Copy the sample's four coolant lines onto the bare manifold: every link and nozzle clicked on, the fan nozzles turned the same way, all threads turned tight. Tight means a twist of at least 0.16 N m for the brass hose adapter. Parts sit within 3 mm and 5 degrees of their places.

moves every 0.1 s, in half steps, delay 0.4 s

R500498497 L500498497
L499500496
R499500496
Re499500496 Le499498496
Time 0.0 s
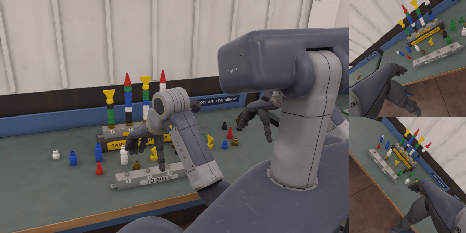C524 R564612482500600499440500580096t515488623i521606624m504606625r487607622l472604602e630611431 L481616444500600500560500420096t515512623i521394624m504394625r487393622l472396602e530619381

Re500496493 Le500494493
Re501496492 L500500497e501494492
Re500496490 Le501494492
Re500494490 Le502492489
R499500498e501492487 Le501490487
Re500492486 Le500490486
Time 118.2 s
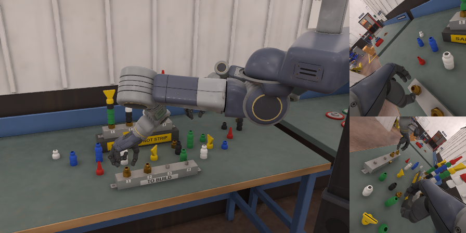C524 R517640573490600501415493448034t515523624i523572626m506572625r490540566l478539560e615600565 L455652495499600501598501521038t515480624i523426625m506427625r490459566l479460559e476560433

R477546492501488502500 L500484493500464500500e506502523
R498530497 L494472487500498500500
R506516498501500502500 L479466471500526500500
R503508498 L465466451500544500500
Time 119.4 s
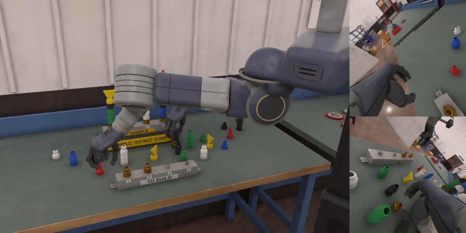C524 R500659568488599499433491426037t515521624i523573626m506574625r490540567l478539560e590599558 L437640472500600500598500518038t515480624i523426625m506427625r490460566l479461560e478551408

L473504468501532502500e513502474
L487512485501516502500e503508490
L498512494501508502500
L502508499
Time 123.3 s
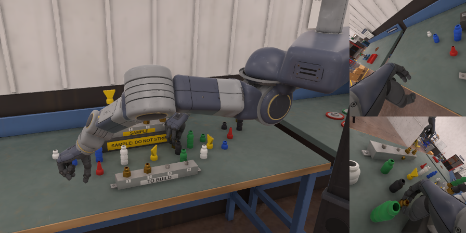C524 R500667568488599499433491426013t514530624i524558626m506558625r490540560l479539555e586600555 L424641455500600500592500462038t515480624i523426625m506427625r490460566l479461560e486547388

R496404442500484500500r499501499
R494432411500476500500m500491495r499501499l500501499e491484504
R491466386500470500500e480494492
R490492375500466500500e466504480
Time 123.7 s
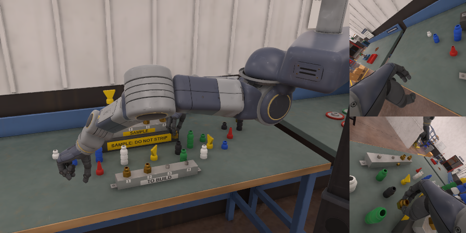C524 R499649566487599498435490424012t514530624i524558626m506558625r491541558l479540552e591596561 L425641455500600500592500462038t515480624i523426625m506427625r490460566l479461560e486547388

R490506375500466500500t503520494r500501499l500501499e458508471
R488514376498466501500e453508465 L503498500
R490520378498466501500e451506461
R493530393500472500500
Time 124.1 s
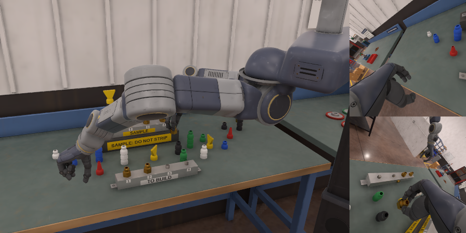C524 R497640542488599496453491412012t514530624i525558625m506558625r490542557l478541551e588595560 L424641455500600500592500462038t515480624i523426625m506427625r490460566l479461560e486547388

R495536413500476500500
R498534445498484501500
R502530479
R503522498
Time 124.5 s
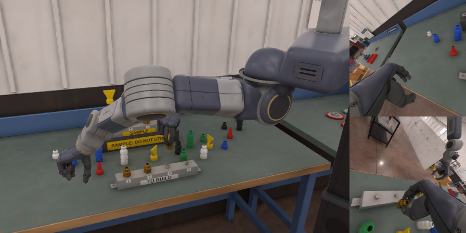C524 R494645516490599493476491403012t514530624i525557625m506558625r490542556l478542551e578597552 L424641455500600500592500462038t515480624i523426625m506427625r490460566l479461560e486547388

R504514502
R503506500t505520494r500501500
hold
hold
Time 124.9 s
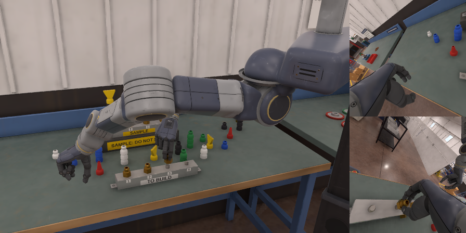C524 R493652509490599492483490402012t514530624i525557625m506558625r490542556l478542551e575600547 L424641455500600500592500462038t515480624i523426625m506427625r490460566l479461560e486547388

hold
hold
hold
R501502502
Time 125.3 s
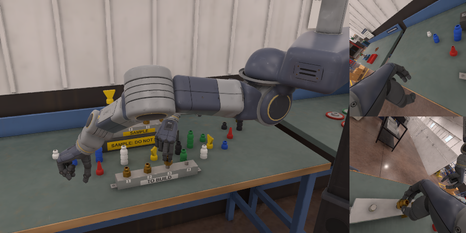C524 R493653509490599492483490402013t515530624i525558626m506558625r490543556l478542550e575600547 L424641455500600500592500462038t515480624i523426625m506427625r490460566l479461560e486547388

R498506501501500502500
R500510500
R503512500
R503512500
R503510500t503520493i497487495
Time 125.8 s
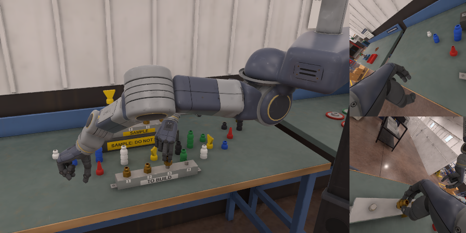C524 R492654509489599492483490402013t515530624i525558626m506558625r490543556l478542550e575600546 L424641455500600500592500462038t515480624i523426625m506427625r490460566l479461560e486547388

R504506499
R503502500502504499500
R503502500502524499500
R503504500500546500500e546522524
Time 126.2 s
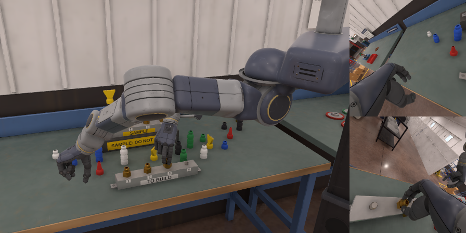C524 R492657509489599492483490402012t515530624i525558626m506558625r490543556l478542550e574601545 L424641455500600500592500462038t515480624i523426625m506427625r490460566l479461560e486547388

R504504502501568502500
R504506502502582499500e566538517
R504504502500584500500e558544499
R504504502500582500500
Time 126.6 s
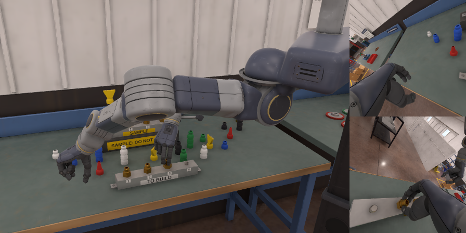C524 R492657509489599495466491406012t514530624i525557625m506558625r490543556l478542550e580603548 L424641455500600501592500462038t515480624i523426625m506427625r490460566l479461560e486547388

R503504500500580500500
R503504500500582500500
R503504500501586502500
R503502500501590502500t505519494i496487495m499491496
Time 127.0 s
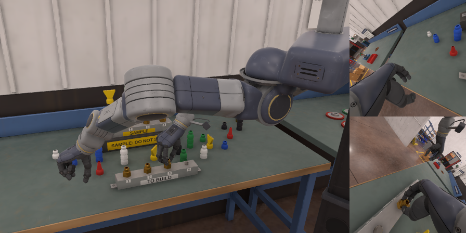C524 R492657509488599503418492443012t514530624i525557625m506559625r490543556l478542550e592612549 L424641455500600501592500462038t515480624i523426625m506427625r490460566l479461560e486547388

R501502502500600500500
R501502502500608500500
R502502503501610502500e420484434
R502502503501610502500
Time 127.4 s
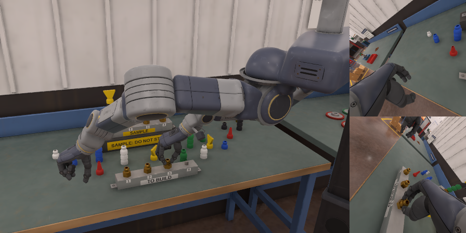C524 R492657509491599509400491503012t514530624i525557625m506559625r490543556l478542550e593620539 L425641455500600500592500462038t515480624i523426625m506427625r490460566l479461560e486547388

R502502503500612500500
R502502503502608499500
R504502502502594499500
R504502502501580502500
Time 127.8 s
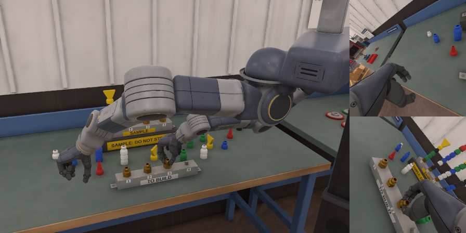C524 R492657509500599512434491574012t514530624i523557625m505558625r490543556l478542550e577618524 L424641455500600500592500462038t515480624i523426625m506427625r490460566l479461560e486547388

R504502502500568500500
R504502499500552500500
R504502499500540500500
R504502499500532500500
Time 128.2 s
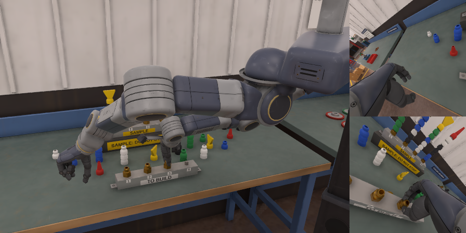C524 R492657510509599509499491600012t513530624i523557625m505558625r490543556l478542550e561607507 L424641455500600500592500462038t515480624i523426625m506427625r490460566l479461560e486547388

R504502499500520500500t507520494
hold
hold
hold
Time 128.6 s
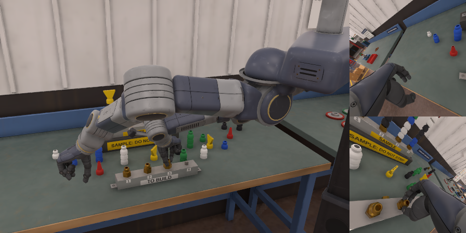C524 R493657509512599506532491594012t513530624i523557625m505558625r490543556l478542550e553593496 L424641455500600500592500462038t515480624i523426625m506427625r490460566l479461560e486547388

Rt504511497i499492497m500495498
R504502499500498500500t500501500i500499500m500499500
R504502499500496500500t500499500i500501500m500501500
R506502501t500497500i499503500m500503500
R506502501498492501500t500496500i499503500m500504500
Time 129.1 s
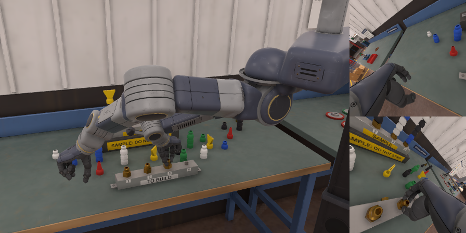C524 R493657509512599505535491593012t514530624i524557625m505558625r490543556l478542550e552590494 L425641455500600500592500462038t515480624i523426625m506427625r490460566l479461560e486547388

R506502501498484501500t501493500i500510500m500509500r500499502l500499501
R505502504500472503500t502487500i500517499m500513500r500497503l500499503
R506502501500460503500t502493500i500516499r500498506l501498506
R506500501498454504500t501497500i500507499m501507500l500499504e535550553
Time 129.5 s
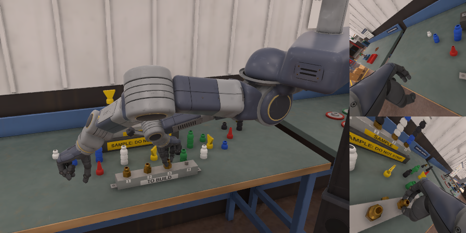C524 R492658509512599506531491594018t513527624i523561626m505561625r490543556l478542550e553594496 L424641455500600500592500462038t515480624i523426625m506427625r490460566l479461560e486547388

R503502500498442504500r500500503
R503504500497424502500i500497500r500500502l500500502
R504504499497410502500r500500502
R504502499494400502500r500500502
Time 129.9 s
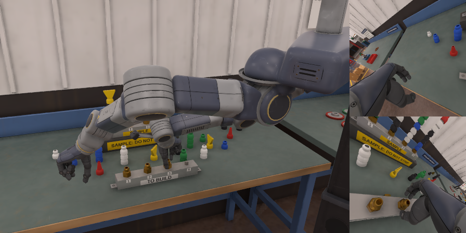C524 R493658510508599508505492600042t515518624i523577625m506573625r490541561l478540555e561606507 L424641455500600500592500462038t515480624i523426625m506427625r490460566l479461560e486547388

R504502499493392500500r500500502l501500502e586542577
R502504499493388500500r500500502
R502504499493388500500e570512561
R502502499494394499500l500500501
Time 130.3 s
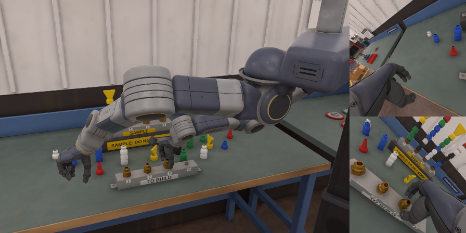C524 R492659510501600507442495582040t515519624i523574625m506574625r490541564l478540557e577618522 L424641455500600500592500462038t515480624i523426625m506427625r490460566l479461560e486547388

R501502502494402499500l500499501
R501500502496410498500
R501498502497418500500
R500496503498444501500
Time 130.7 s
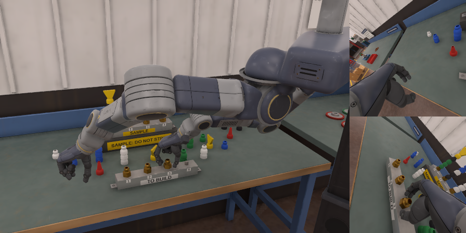C524 R493660509498600502401498512040t515519624i523574625m506574625r490541565l479540559e592622535 L424641455500600500592500462038t515480624i523426625m506427625r490460566l479461560e486547388

R500496503498478501500
hold
hold
R504498499499504498500t500505500i500496500m500495500
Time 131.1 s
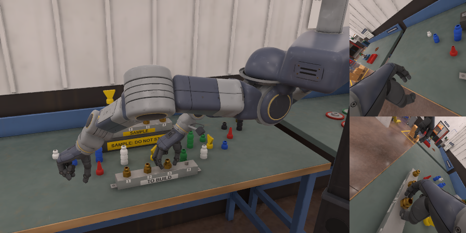C524 R492661509498600500410498456040t515519624i523574625m506574625r490541566l478539560e591616543 L424641455500600500592500462038t515480624i523426625m506427625r490460566l479461560e486547388

R503500500500506500500
R502500499500504500500m500495500
R503498500500502500500t500504500i500497500m500495500
R503498500t500504500i500497501m500495500
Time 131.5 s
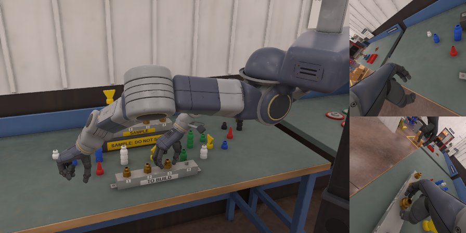C524 R492660509498600499411498455039t515520624i523573625m506574625r490541566l478539560e590616543 L424641455500600500592500462038t515480624i523426625m506427625r490460566l479461560e486547388

Ri500497501m500495500
Rt500499500i500496500m500495500
R503500500500504500500i500494500m500499500
R503500500500522500500i500494500e503504498
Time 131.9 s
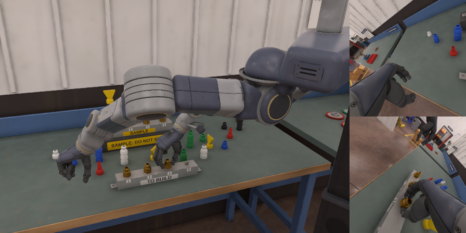C524 R492660509498600499410498457027t515525624i523569625m506567625r490541566l478539560e591616543 L424641455500600500592500462038t515480624i523426625m506427625r490460566l479461560e486547388

R504500499500544500500t500505499i500498499m500496498
R506500501500566500500t501514497i499495498m500492497r500500498l501501498
R504498502500582500500t502521494i499492496m499488495r500500497
R504498499500592500500t503521494i498490497l501501497
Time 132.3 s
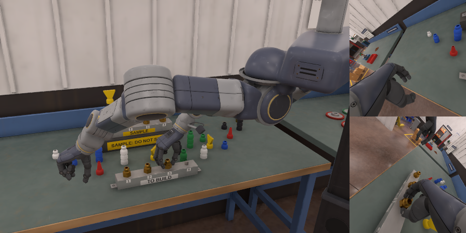C524 R492661509498600499407498463026t515524624i524565626m506565626r490541566l478539560e591616543 L424641455500600500592500462038t515480624i523426625m506427625r490460566l479461560e486547388

R502498499501600502500i498489497m499489496r500500497e463508450
R502496499501604502500i498489497r500500497l500500498
R502496499501606502500m500491497l500500498
R500498500500606500500r500500497l500500498e419468440
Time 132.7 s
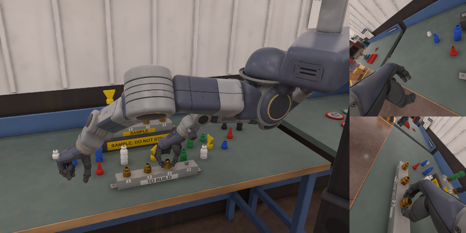C524 R493661509499600500402499521020t514528624i524564625m506563625r490541563l479540557e591622534 L425641455500600500592500462038t515480624i523426625m506427625r490460566l479461560e486547388

R500496500500604500500
R500496500502602499500r500501497l500501498
R500496500502600499500
R501496502500586500500
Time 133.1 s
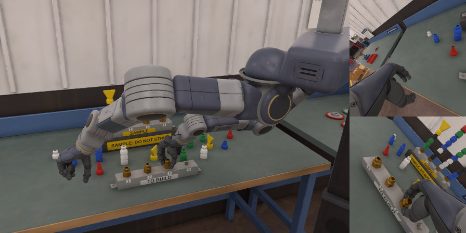C524 R493661509499600501447499585020t513527624i523563625m506562625r490541560l479540555e578619523 L424641455500600500592500462038t515480624i523426625m506427625r490460566l479461560e486547388

R503496500500566500500t506521494i499491497r500501498l500501498
R503496500500542500500
R503496500500518500500
hold
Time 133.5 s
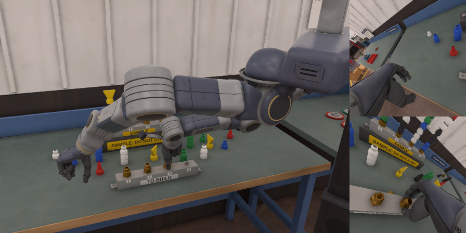C524 R493661509500600502516498599020t512527624i523563625m506562625r490541558l478541553e562608507 L424641455500600501592500462038t515480624i523426625m506427625r490460566l479461560e486547388

R501496502498500501500
hold
Rt505520494r499501500
Rt503510498i499496499m500496499r500501500
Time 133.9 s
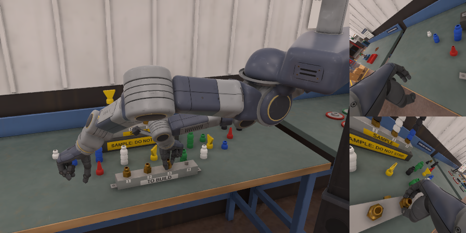C524 R493661509501600502535498594020t513527624i524563625m506562625r490542556l478542551e558603503 L424641455500600500592500462038t515480624i523426625m506427625r490460566l479461560e486547388

R501496502500498500500t500499500i500501500m500501500r500499500
Rt500498500i500502500m500502500r500499500
R500498500500496500500t500497500i500503500m500503500
R502498499498494501500t500497500i500504500m500504500
R503498500498490501500t501493500i500509500m500511500r500500502l500499502
R503498500499470498500t502495500m500512499r500499504l501498503
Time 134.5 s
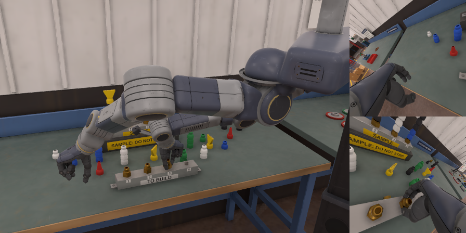C524 R493661509500600502534498594023t513525624i524564625m506563626r490542556l478542551e559603503 L424641455500600500592500462038t515480624i523426625m506427625r490460566l479461560e486547388

R503498500499440498500t502497500m500508499l501498505e536542548
R504500499500416500500t501500500m501502500r500499506l500499504
R504500499500398500500
R503498500500390500500r500500504l500500502e579548577
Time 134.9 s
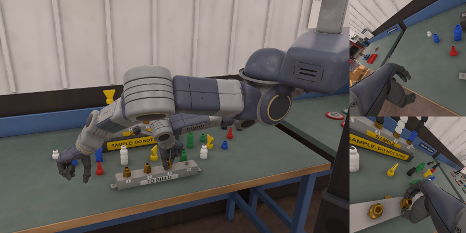C524 R492661510500600502527498596035t513520624i524570625m506570626r490542557l478541552e561606506 L424641455500600500592500462038t515480624i523426625m506427625r490460566l479461560e486547388

R502498499500388500500m500499500r500500502
R503500498500386500500r500500502l501500502
R503498498498386501500e569516559
R502498499498392501500
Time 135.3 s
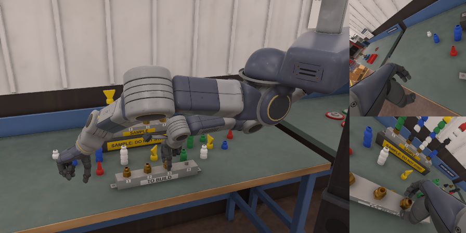C524 R492661510500600502461498592040t515519624i524574625m507575625r490540563l478540557e576618522 L424641455500600500592500462038t515480624i523426625m506427625r490460566l479461560e486547388

R500498500500400500500l500500501
R501498502500404500500
R501498502497408500500
R501498502497412500500
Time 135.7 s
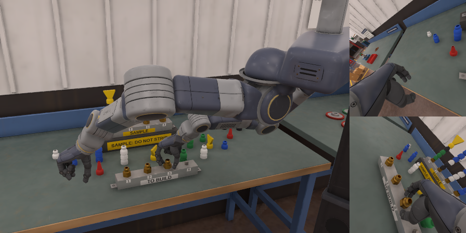C524 R493661509499600501405499530040t515519624i524574625m506575625r490540566l479539559e591622534 L424641455500600501592500462038t515480624i523426625m506427625r490460566l479461560e486547388

R501496502497412500500
R501496502499410498500
R500496500498410501500
R502496499498414501500
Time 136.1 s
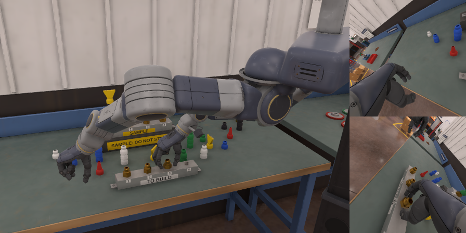C524 R493661509499600500408499460040t515519624i524574625m506575625r490540566l479539559e590615544 L424641455500600500592500462038t515480624i523426625m506427625r490460566l479461560e486547388

R503496498498426501500
R503494498498458501500
R502496499500486500500
hold
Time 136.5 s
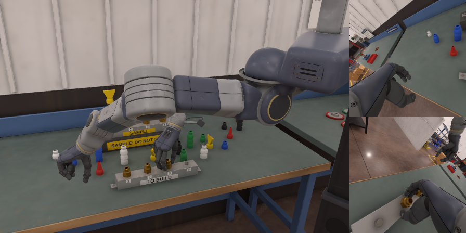C524 R493661509499600499454499411040t515519624i524574625m506575625r490540566l479539559e576606542 L424641455500600500592500462038t515480624i523426625m506427625r490460566l479461560e486547388

hold
hold
hold
R504498499500484500500t500505500i500495500m500495500
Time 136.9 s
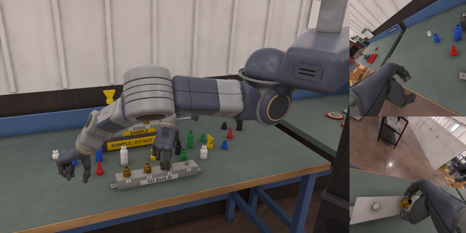C524 R492661509500600498479498402040t515519624i524574625m506575625r490540566l479539559e570602539 L424641455500600500592500462038t515480624i523426625m506427625r490460566l479461560e486547388

R504498499500470500500
R503498500500478500500m500495500
R504498499t500504500i500495500m500495500
Rm500495500
